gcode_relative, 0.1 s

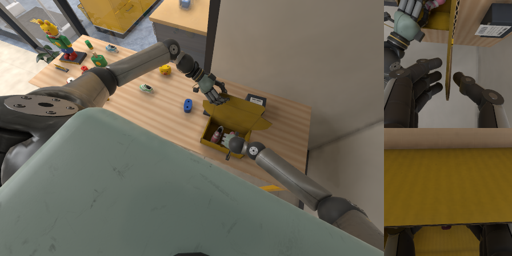R 480 -32 31, 44 7 -90, -15 99 0, 25, tips 0 -23 145, 23 18 146, 0 19 145, -23 17 145. L 555 95 278, 7 -84 -54, 100 8 0, 17, tips 0 17 145, 23 -18 146, 0 -18 146, -23 -15 146. Base. Camera 107 29 849, 37 20 -91, 47 -88 0

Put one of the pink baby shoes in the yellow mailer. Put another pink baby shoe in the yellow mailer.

T1 G91 G1 X0.0 Y0.0 Z0.0 A0.0 B0.0 C0.0 S9.8
T2 G91 G1 X0.3 Y0.0 Z-0.2 A0.0 B0.0 C0.0 S9.4
T2 M100 (thumb) 0.0 -1.3 0.0
T2 M100 (index) 0.0 1.1 0.0
T2 M100 (middle) 0.0 1.1 0.0
T2 M100 (ring) 0.0 1.3 0.0
